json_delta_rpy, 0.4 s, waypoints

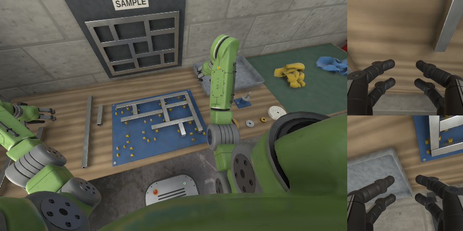R 584 -333 180, 44 -13 -89, 28 96 0, 35, tips 18 -25 146, 18 26 146, -18 25 146, -18 -25 146. L 610 543 81, 39 1 -92, -1 100 0, 35, tips 18 25 146, 18 -25 146, -18 -25 147, -18 25 146. Base. Camera 109 -25 663, 50 -13 -86, -25 -97 0

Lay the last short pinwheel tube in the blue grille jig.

{"right": {"position": {"x": 4.5, "y": 1.2, "z": -1.3}, "rotation": {"roll": 0.0, "pitch": 0.2, "yaw": 0.0}, "thumb": {"thumb_x": 0.0, "thumb_y": -0.1, "thumb_z": 0.0}, "index": {"index_x": 0.0, "index_y": -0.7, "index_z": -0.1}, "middle": {"middle_x": 0.0, "middle_y": 0.4, "middle_z": -0.1}, "ring": {"ring_x": 0.0, "ring_y": -0.1, "ring_z": -0.1}}, "left": {"position": {"x": 4.4, "y": 1.1, "z": -2.6}, "rotation": {"roll": 0.0, "pitch": 0.3, "yaw": 0.0}, "grip": 0.28, "thumb": {"thumb_x": 0.0, "thumb_y": -0.7, "thumb_z": 0.1}, "index": {"index_x": 0.0, "index_y": -0.2, "index_z": 0.0}, "middle": {"middle_x": 0.0, "middle_y": -0.2, "middle_z": 0.0}, "ring": {"ring_x": 0.0, "ring_y": -0.4, "ring_z": 0.1}}, "base": {"forward": -37.8, "left": 67.1, "turn_left": 0.1}}
